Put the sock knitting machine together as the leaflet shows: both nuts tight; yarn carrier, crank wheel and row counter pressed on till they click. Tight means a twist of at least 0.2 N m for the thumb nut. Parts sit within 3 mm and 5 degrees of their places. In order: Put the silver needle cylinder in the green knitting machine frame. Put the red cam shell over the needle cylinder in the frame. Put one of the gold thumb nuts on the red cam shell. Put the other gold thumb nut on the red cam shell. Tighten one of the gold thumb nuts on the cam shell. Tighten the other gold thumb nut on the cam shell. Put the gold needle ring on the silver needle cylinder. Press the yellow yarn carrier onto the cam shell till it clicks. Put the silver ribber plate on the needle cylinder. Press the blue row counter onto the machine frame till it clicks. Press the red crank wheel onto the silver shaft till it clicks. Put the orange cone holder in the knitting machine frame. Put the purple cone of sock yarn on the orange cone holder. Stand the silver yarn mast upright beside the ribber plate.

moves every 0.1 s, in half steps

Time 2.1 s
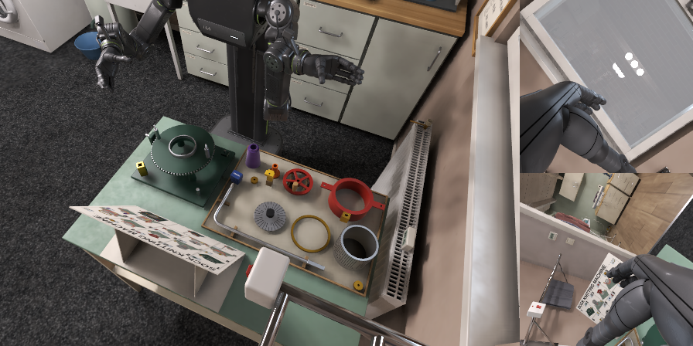C556 R400652438572485432440535428081t513490603i518589604m503590605r489590602l476588586e380701542 L551622405527483405404503472080t513510603i518411604m503411605r489410602l476412586e520703460

R501498501 L501498501
B500503500
B500513502
B499525504
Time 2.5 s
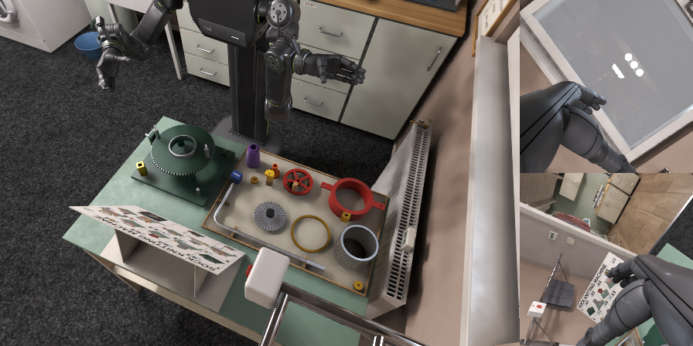C556 R401652438572485433440535428081t513490603i518589604m503590605r489590602l476588586e381701540 L551622404527483405404503472080t513510603i518411604m503411605r489410602l476412586e522703459

L511504498 B498538505
B498548506
B498557508
B498562509
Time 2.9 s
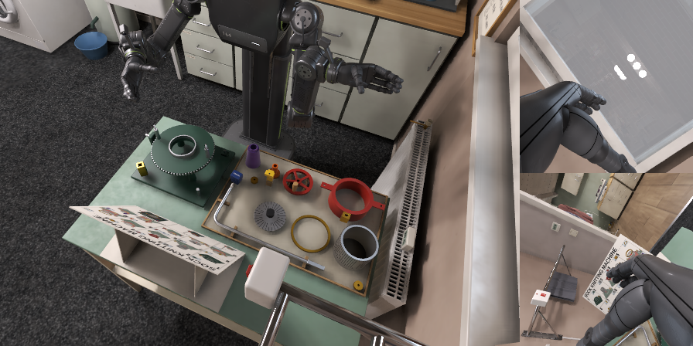C556 R421652428574485434441535427081t513490603i518589604m503590605r489590602l476588586e399701530 L573622397529483406405503470080t513510603i518411604m503411605r489410602l476412586e541703453

B497565509
B497565509
B498563508
B498558508
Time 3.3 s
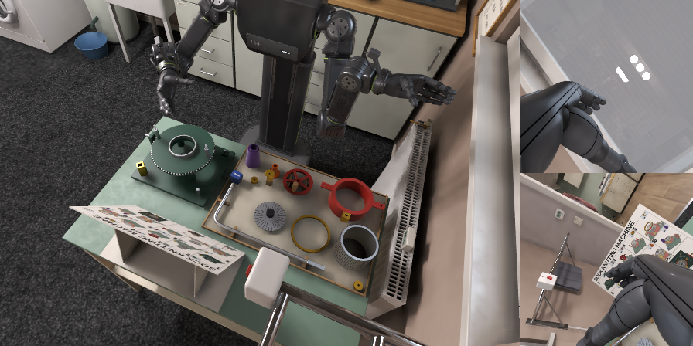C556 R452652414575485436443535425081t513490603i518589604m503590605r489590602l476588586e424701518 L605622388531483407405503468080t513510603i518411604m503411605r489410602l476412586e568703443

R497500503 B498550507
B499540506
B499529504
B499516502
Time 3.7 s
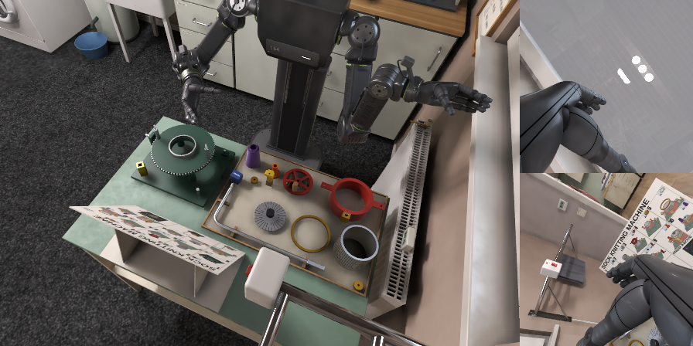C556 R469652407576485437444535424081t513490603i518589604m503590605r489590602l476588586e440701510 L621623383533483407406503466080t513510603i518411604m503411605r489410602l476412586e586703437

hold
hold
hold
hold
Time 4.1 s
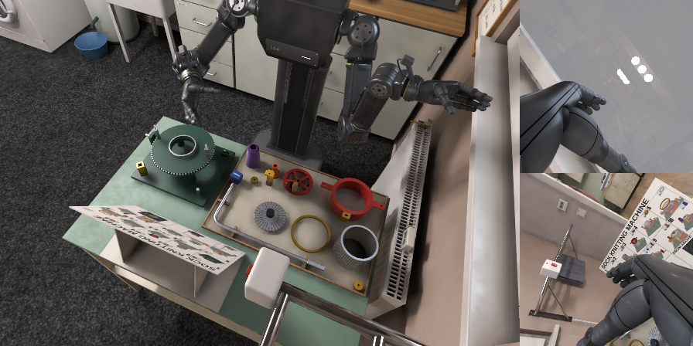C556 R468652407576485437445535424081t513490603i518589604m503590605r489590602l476588586e442701509 L620622383533483407406503466080t513510603i518411604m503411605r489410602l476412586e587703437

hold
hold
hold
hold
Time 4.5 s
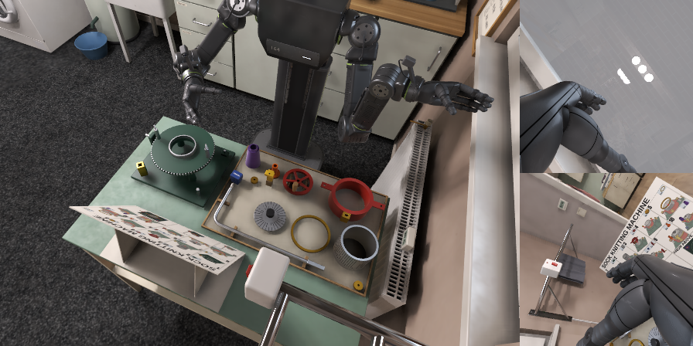C556 R468652407576485437445535424081t513490603i518589604m503590605r489590602l476588586e442701509 L621622383533483407406503466080t513510603i518411604m503411605r489410602l476412586e587703437

hold
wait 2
L499498499500502500500
L489498483503508497500
L471500454510518493500e510492491
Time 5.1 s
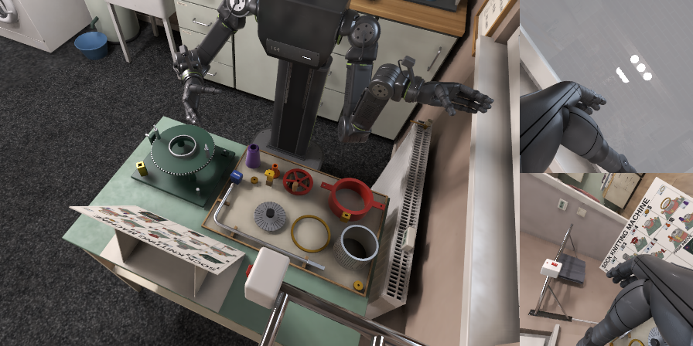C556 R468652407576485437445535424081t513490603i518589604m503590605r489590602l476588586e442701509 L620622381530484406405504469080t513510603i518411604m503410605r489410602l476412586e587703437

L445504414519532488500e520486484
L419512379528546483500e529478476
L391524353538560479500e537470469
L368546339548572475500e547464465
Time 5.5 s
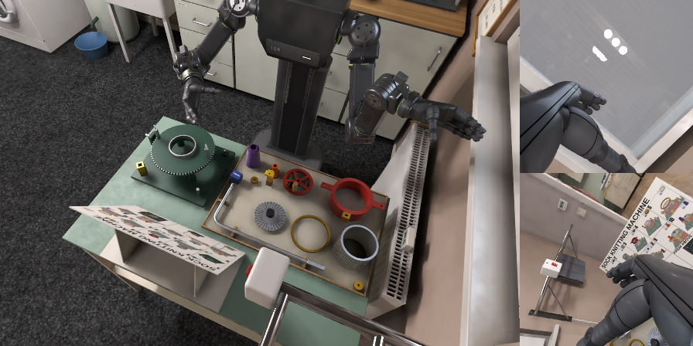C556 R468652407576485437445535424081t513490603i518589604m503590605r489590602l476588586e442701509 L604625360503499400401517497080t513510603i518411604m503410605r489410602l476412586e591700433

L355574337558578471500e554456464
L355608346566582472500e561450463
L370638365575580475500e565444464
L395662390582576479500e569438466
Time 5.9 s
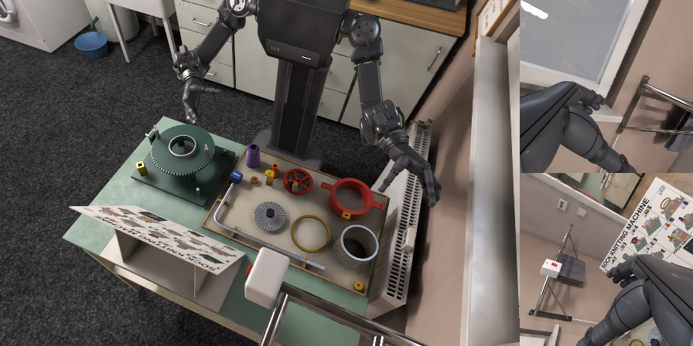C556 R468652407576485437445535424081t513490603i518589604m503590605r489590602l476588586e442701509 L578645334462538416415523548080t513510603i518411604m503410605r489410602l476412586e600692427

L433674418583568486500e572434472
L474674448582558495500e572432477
L512662472580546505500e569432483
L543640490574534513500e564434487
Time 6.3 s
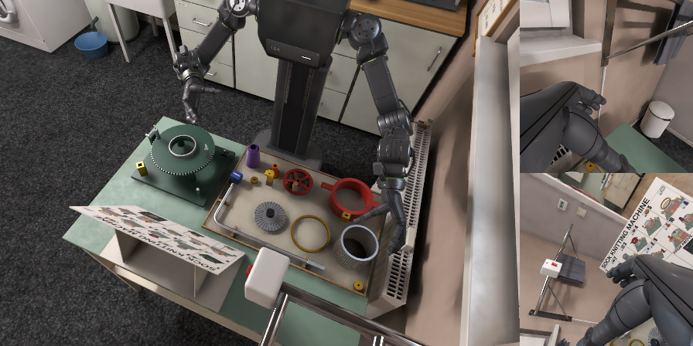C556 R468652407576485437445535424081t513490603i518589604m503590605r489590602l476588586e442701509 L572673325444568453435499576080t513510603i518411604m503410605r489410602l476412586e612681423

L564614504567522520500e558438492
L576586512556512522500e551444496
L577560513546504523500e543450499
L570538514533500521500e534460499
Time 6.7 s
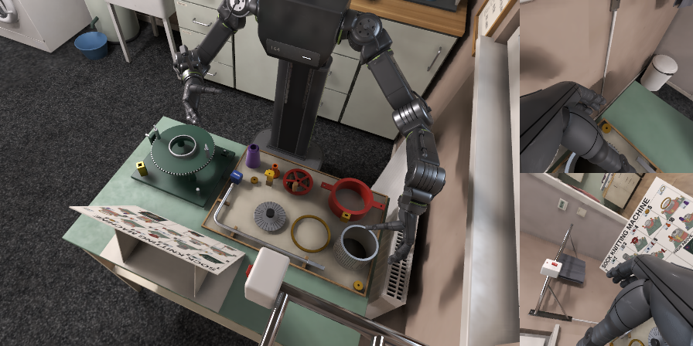C556 R468652407576485437445535424081t513490603i518589604m503590605r489590602l476588586e442701509 L584691327431571486446461574080t513510603i518411604m503410605r489410602l476412586e621672422

L555524512523498517500e523472501
L536512510515498511500e513482499
L518504505508498506500
hold
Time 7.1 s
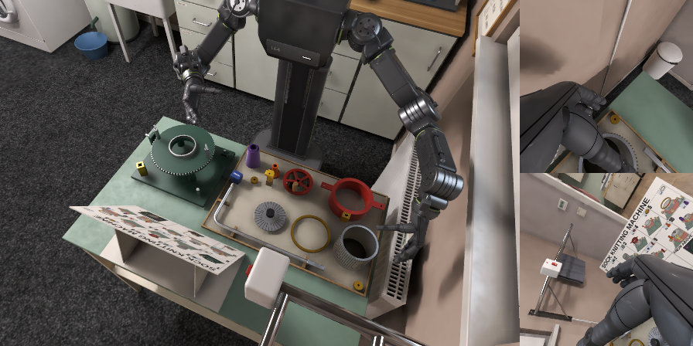C556 R469652407576485437445535424081t513490603i518589604m503590605r489590602l476588586e442701509 L590693328426567492448451570080t513510603i518411604m503410605r489410602l476412586e625668422

hold
hold
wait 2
L500496506
L498496507
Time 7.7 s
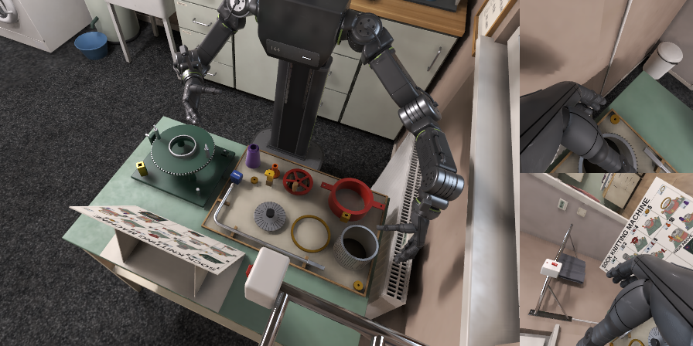C556 R468652407576485437445535424081t513490603i518589604m503590605r489590602l476588586e442701509 L590693328426567492448451570080t513510603i518411604m503410605r489410602l476412586e625668422

hold
hold
hold
R471506516501498507500 L500528503t500498501i500502501m500502500r500502500l500501501
R441514527502496514500 L500560503t500493501i500507501m500508500r500508500l500506503
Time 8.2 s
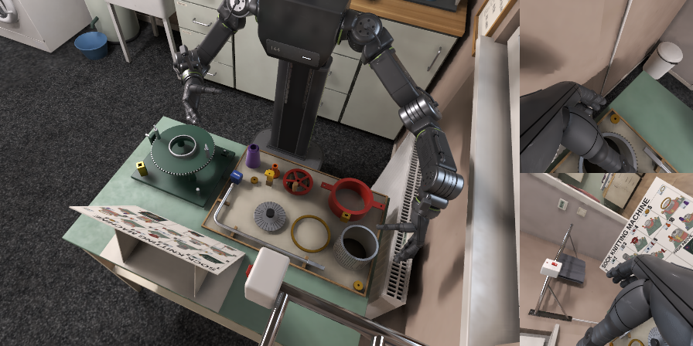C556 R468652408577486437444534424081t513490603i518589604m503590605r489590602l476588586e441701510 L590694329426567492448451570080t513510603i518411604m503411605r489410602l476412586e625668423

R409524540505492526500 L500584503t500489501i500512501m500512500r500512500l500509504
R393532547506488536500 L498588504t500488500i500512500m500512500r500512500
R386534551507486540500 L498580504t500494501i500502500m500501500r500505500l500504502
R383536550507486543500 L500566503t501478499i500510500m500505500r500504500l500504502
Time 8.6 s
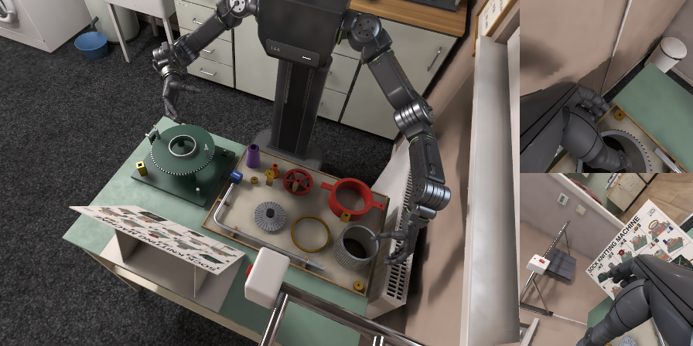C556 R451658415581502442443527422081t513490603i518589604m503590605r489590602l476588586e430691523 L590709329426567492448451570061t513497605i518424605m503423605r490424602l476421590e623674424

R385538549507486543500 L501542501t500498500i500501500m500501500
R388542549505486544500 Lt501483498i500509500m500506500
R388542549505484544500 Lt499508500i500498500m500502500
R389542551505484544500
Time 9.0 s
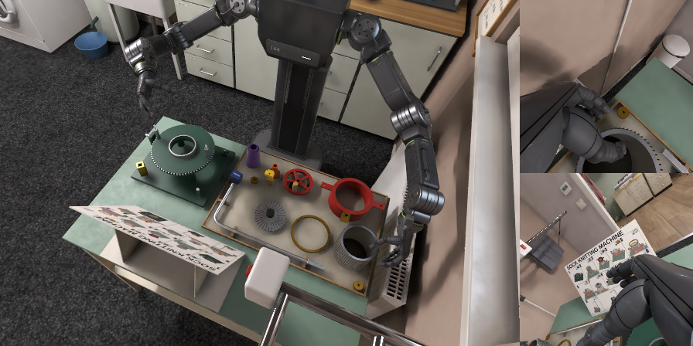C556 R431666423582525449445515418081t513490603i518589604m503590605r489590602l476588586e425684532 L590714329426567492448451570044t513485605i518430606m503427605r490426602l476424591e622676424

R390540549505486544500 L500498503t499510500
R395538548507486543500
R403534543507488540500
R414528539506490536500
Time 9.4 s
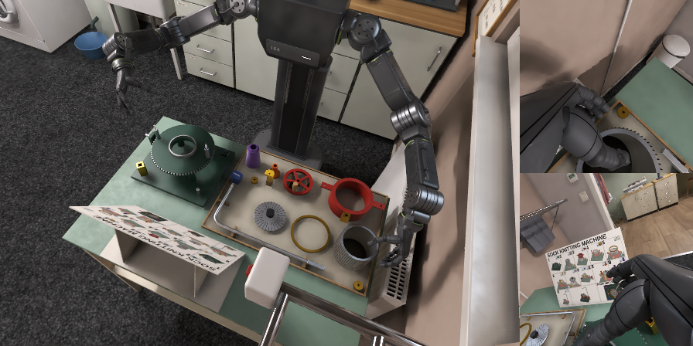C556 R413673432577547457449505414081t513490603i518589604m503590605r489590602l476588586e422680533 L590714329426567492448451570055t512495605i518427606m503426605r490426602l477424591e622676425

R428522534503492527500
R441516527502494517500
R462508518
R483502511501500504500
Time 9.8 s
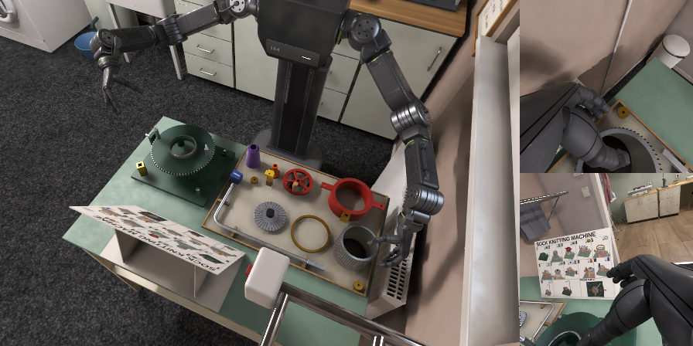C556 R401677436573556461453500412081t513490603i518589604m503590605r489590602l476588586e421677532 L590714329426567492448451570055t512495605i518427606m503426605r490426602l477424591e622676425

hold
hold
R501500501
hold
hold
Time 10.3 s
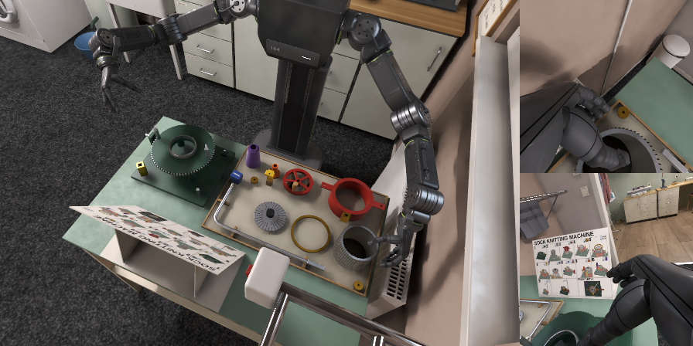C556 R401677437572557461452500412081t513490603i518589604m503590605r489590602l476588586e421677533 L590714329426567492448451570055t512495605i518427606m503426605r490426602l477424591e622676425

L501498501
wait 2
L499516501
L496532504497498500500
L496546504
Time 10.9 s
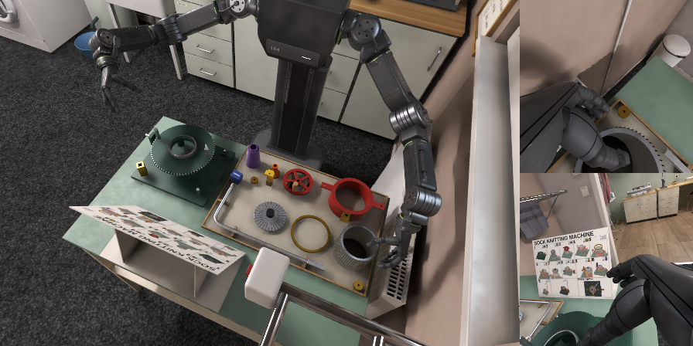C556 R401677437572557461452500412081t513490603i518589604m503590605r489590602l476588586e421677533 L589718329426567491447452570055t512495605i518427606m503426605r490426602l476424591e622676425

L498548504
L500550503500500500500
L501548501
L501544501
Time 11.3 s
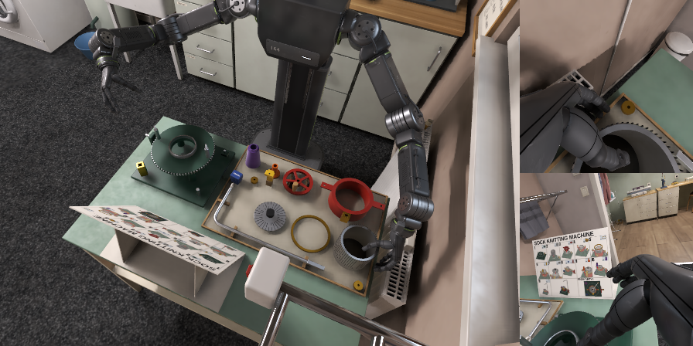C556 R401677437572557461452500412081t513490603i518589604m503590605r489590602l476588586e421677533 L589725329426567491447452570055t512495605i518427606m503426605r490426602l476424591e619679425

L500538503
L500526503
L500512503
hold
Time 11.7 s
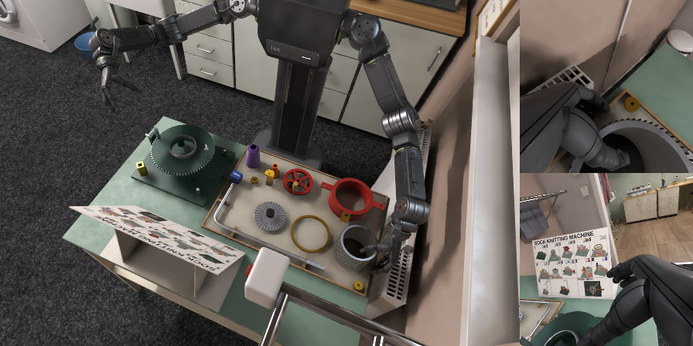C556 R401677437572557461452500412081t513490603i518589604m503590605r489590602l476588586e421677533 L589731329426567491447452570055t512495605i518427606m503426605r490426602l476424591e617681425

hold
Lt500498500i500501500m500503500r500503500l500503500
Lt500495500i500504500m500505500r500505500l500505500
Lm500505500r500505500l500505500
Lt500496500i500504500m500505500r500505500l500505500
Lt500496500i500504500m500505500r500505500l500505500
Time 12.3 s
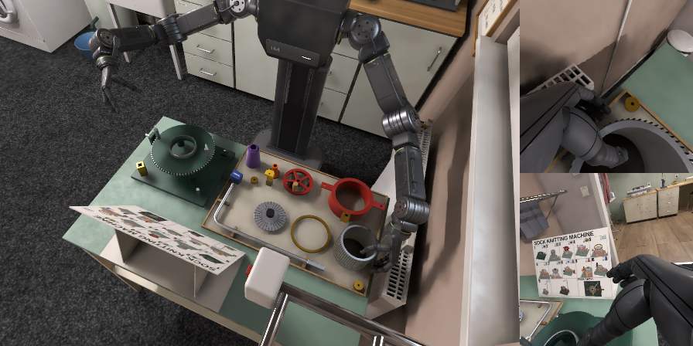C556 R401677437572557461452500412081t513490603i518589604m503590605r489590602l476588586e421677533 L589731329426567491447452570047t512491605i518430606m503431605r490431602l477430592e617681425

Lt500501500i500504500m500505500r500505500l500505500
Li500505500m500505500r500505500l500505500
Li500505500m500505500r500505500l500505500
Li500506500m500505500r500505500l500505500
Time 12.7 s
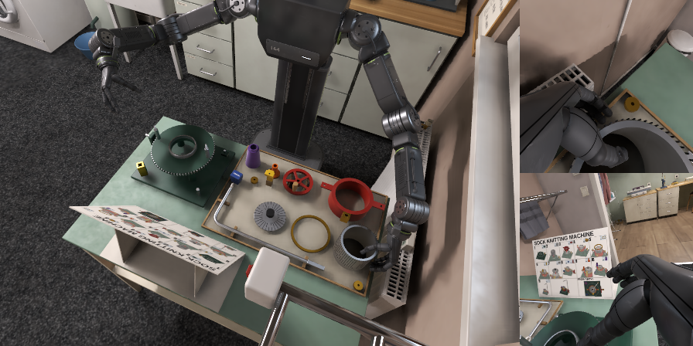C556 R400677437572557461452500412081t513490603i518589604m503590605r489590602l476588586e421677533 L589731329426567491447452570041t512491605i518436606m503438605r490437602l477437592e617681425

Li500506500m500505500r500505500l500505500
Li500506500m500505500r500505500l500505500
Li500507500m500505500r500505500l500505500
Li500507500m500505500r500505500l500505500
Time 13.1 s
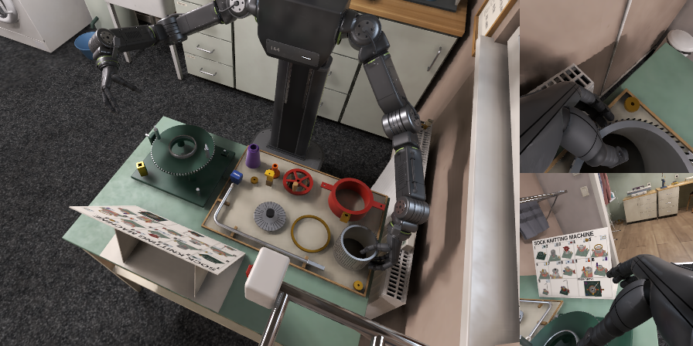C556 R401677437572557461452500412081t513490603i518589604m503590605r489590602l476588586e421677533 L589731329426567491447452570035t512491605i518443606m504444605r490443602l477443592e617681425

Li500507500m500505500r500505500l500505500
Li500507500m500501500r500505500l500505500
Li500507500r500500499l500505500
Li500507499r500499499l500505500
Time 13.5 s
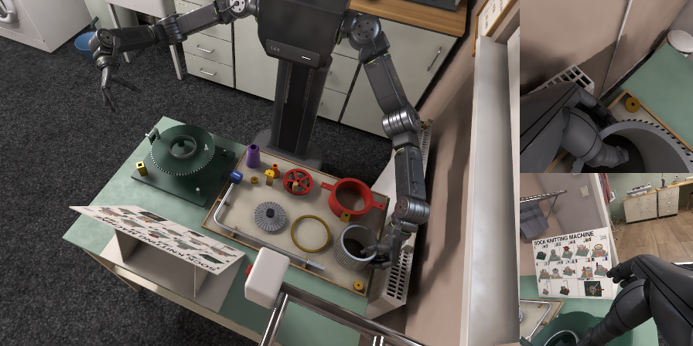C556 R401677437572557461452500412081t513490603i518589604m503590605r489590602l476588586e421677533 L589731329426567491447452570029t512492605i518452606m504446606r489447603l477450592e617681425

Lt501488499i500505498m500504499r500502499l500505500
Lr500501500
Lt500487498i499507497m500506498l500504500
Lt499491499i499509497m500508498r500502500l500504500
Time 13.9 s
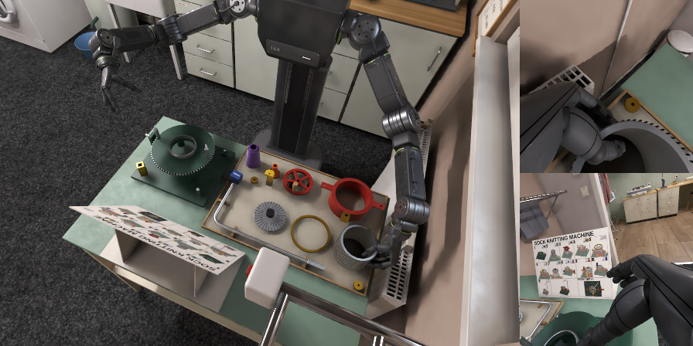C556 R401677437572557461452500412081t513490603i518589604m503590605r489590602l476588586e421677533 L589731329426567490447452570019t514482604i518454605m503447606r489447602l476455592e617681425

Lt499491499i499511497m500509497
Lm500509497r500503499l501501500
Lt500491499i499511496m501510496r500504499l502502499
Lt500490498i499511495
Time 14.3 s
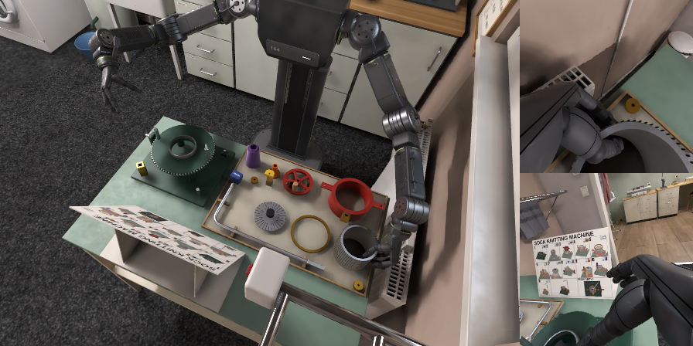C556 R401677437572557461452500412081t513490603i518589604m503590605r489590602l476588586e421677533 L590730328427567490446453570015t513480604i518456606m503448606r489448602l476456592e617681425

hold
Lt500489498i499512495m500510496r501504499
Lt500489498i499512495
hold
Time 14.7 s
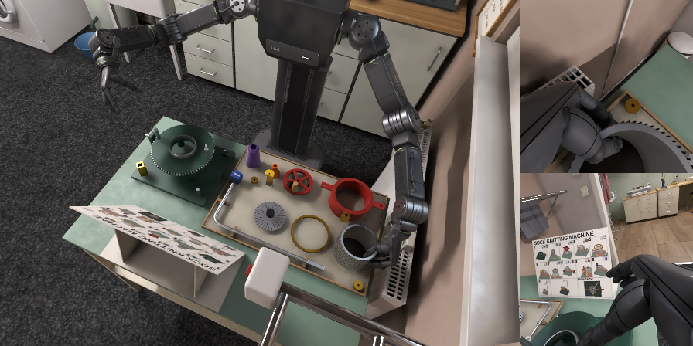C556 R400677437572557461452500412081t513490603i518589604m503590605r489590602l476588586e421677533 L589730328427568489446453570012t513478603i517457605m504450606r490449602l476457592e617681425

L501500504t500488497i499513494m500510495r500505498
Lt501487497
hold
Lt502486497i498508496l502503499
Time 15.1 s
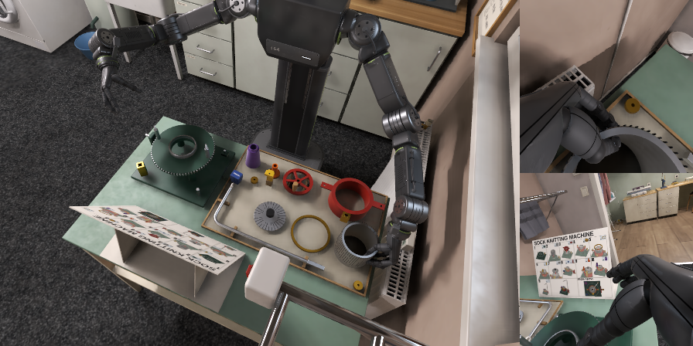C556 R400677437572557461452500412081t513490603i518589604m503590605r489590602l476588586e421677533 L589730329427568489446454570006t512477602i518462604m504453605r489450601l476455592e617681425

Lt503484496r501504499l502504498
hold
Lt504482494i501509495r501504498
hold
Lt504480494i501510495m500507497r500505498
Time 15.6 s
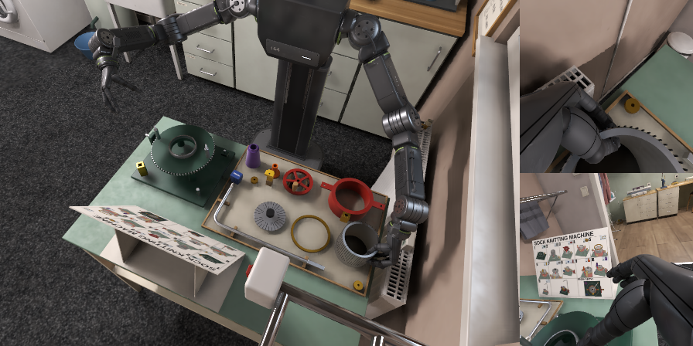C556 R400677437572557461452500412081t513490603i518589604m503590605r489590602l476588586e421677533 L589730329427568489446454571006t511476602i516462603m504453604r490451601l476455592e617681425

Lt504479493m500508496r500504499
hold
Lt505477492r500505498
hold
Lt506476491i499510495m500509496l503505498
Lt506475490i499511494m500509495
Lt506474489m500510495r501506498
Lt507473489
Lt507472488i499512493
hold
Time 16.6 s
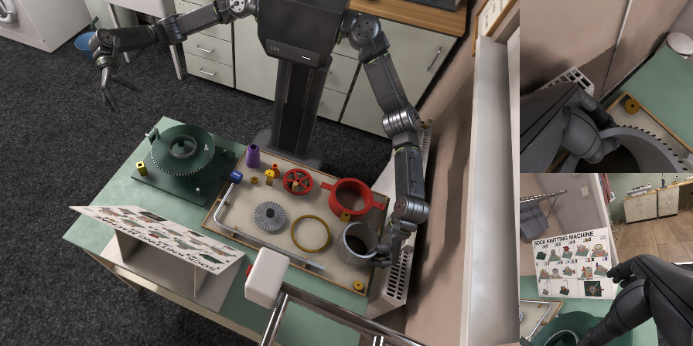C556 R400677437572557461452500412081t513490603i518589604m503590605r489590602l476588586e421677533 L589730328427568489447454571005t511475602i517463603m502453605r490451601l476456592e618681425

Lt508470487i499512493m502512494r500506497
Lt508469486
Lt508468485i499513493l503505498
L500492503
L498482504t508467483i499515491m500512493
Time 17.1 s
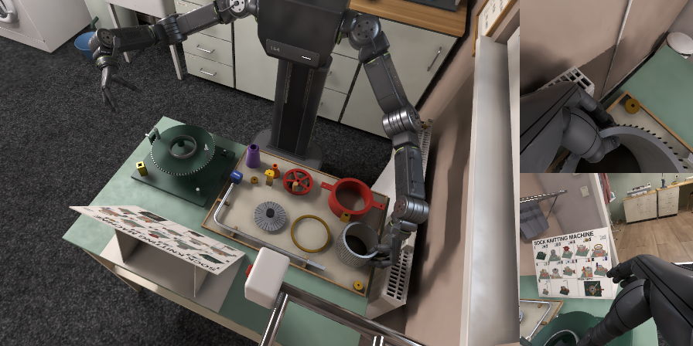C556 R400677437572557461452500412081t513490603i518589604m503590605r489590602l476588586e421677533 L589730329427568489447454571004t511475602i517462604m504453605r489451601l476455592e618681425

L498472504
L498460504
L497444508
L491432511t510468483i499516490l504507497
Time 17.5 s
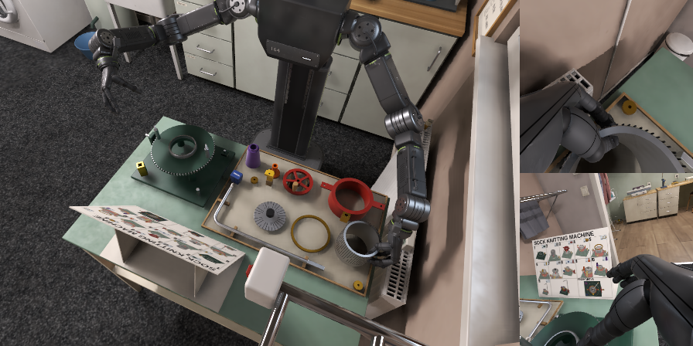C556 R401677436572557461452500412081t513490603i518589604m503590605r489590602l476588586e421677533 L589726329427568489447454571003t510474602i517461604m506454604r489450601l475455592e620680426

L482418516e520476498
L472412520e520474498
L456410529504504502500e517476498
L442414537e511482498
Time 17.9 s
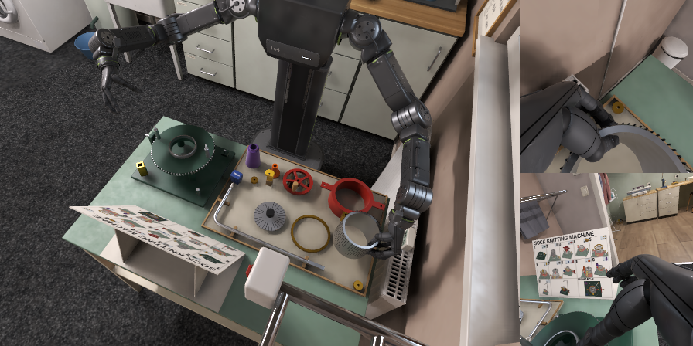C556 R401677436572557461452500412081t513490603i518589604m503590605r489590602l476588586e421677533 L584714331427568489447454571003t511473602i517461604m506454604r489451601l475456592e624677427

L426416544504508504500m498512493r501508497l506506497e506486495
L419420548504508504500e498490491
L413426550504510504500e492490488
L410432553504510502500t512468483i499515492m501512494l504504498e492480483
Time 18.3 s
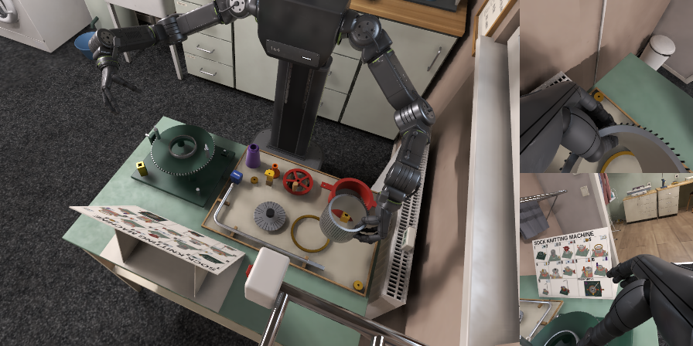C556 R401677436572557461452500412081t513490603i518589604m503590605r489590602l476588586e421677533 L571702339427568493450454573003t510474602i517462603m503454604r489452601l477458591e626675427

L406438554504512502500e494468479
L404442556504512502500e493460474
L404446556504512504500i499516491m498512493e490452471
L404450556504512504500e483456470
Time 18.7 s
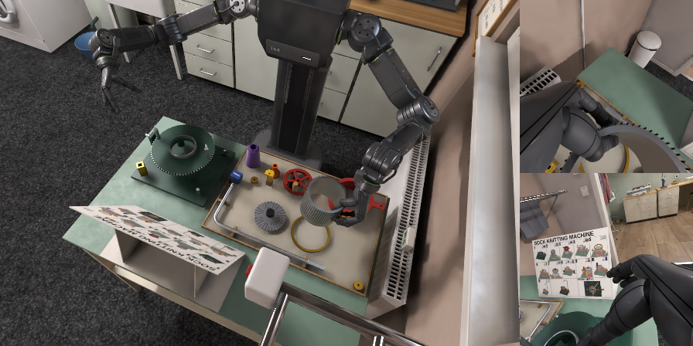C556 R401677436572557461452500412081t513490603i518589604m503590605r489590602l476588586e421677533 L554693348427568497454454576002t510473602i517461604m507455604r490452601l477457591e625670424

L403452557506512503500e474456466
R501498504 L402454555506512503500e470452465
L402456555506512503500t513468483r501508496l502504498e463452463
L400458557506512503500e456456464
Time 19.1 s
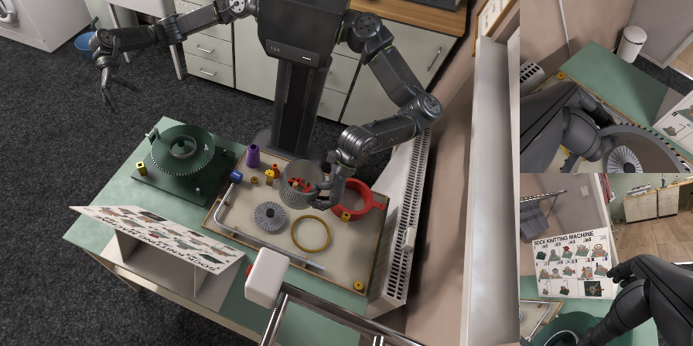C556 R401677436572557461452500412081t513490603i518589604m503590605r489590602l476588586e421677533 L537687357427568502460454579003t510473602i517461604m505455604r489452601l477458591e621662418

L400458557504510502500e450452464
L400460557504512502500e446452465
L401464558504512502500e442448467
L401466558506512503500e436452469
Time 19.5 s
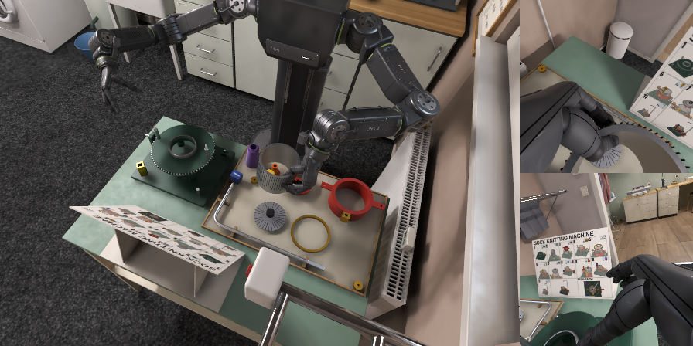C556 R400677437572557461452500412081t513490603i518589604m503590605r489590602l476588586e421677533 L519682367427568507465454581003t510474602i517461604m505455604r489453600l476458590e613655413

L403468557504512502500t514468482r501507497e428456472
L403470557504512502500e426456476
L401472558504512502500e422458480
L401474558504512502500e417468484
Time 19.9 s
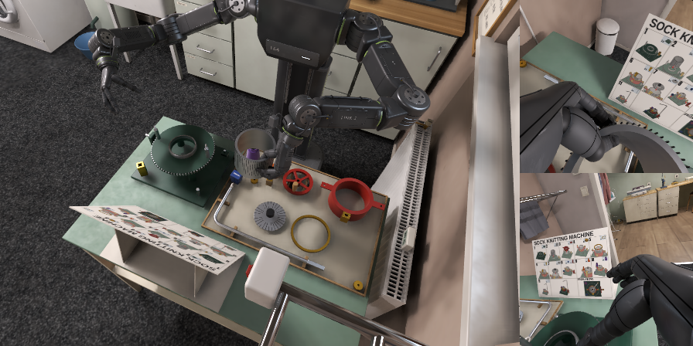C556 R400677437572557461452500412081t513490603i518589604m503590605r489590602l476588586e421677533 L502678376428568512471454584003t511474602i517461604m505455604r490453600l477458590e600647408

L401478558506512503500e413476488
L401480558507512502500e410470491
L400482557504510502500e405472498
L401484558504510502500e399478503
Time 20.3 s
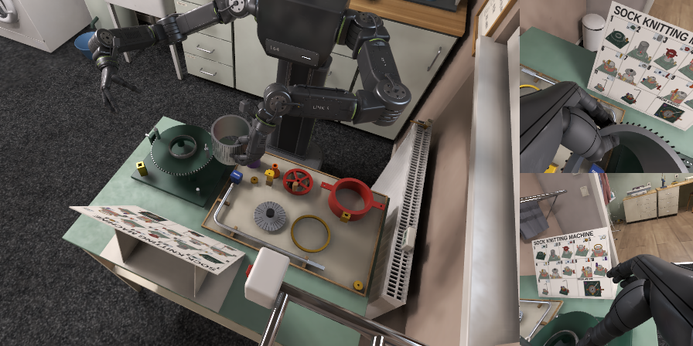C556 R400677437572557461452500412081t513490603i518589604m503590605r489590602l476588586e421677533 L486676385428568517476453585003t511474602i517461604m505455604r490453600l477458590e585642407

L401490558504512502500e403492507
L401492558504512502500e405496515
L403500557506512500500e402498520
Re499506493 L404506558506510500500e401508526
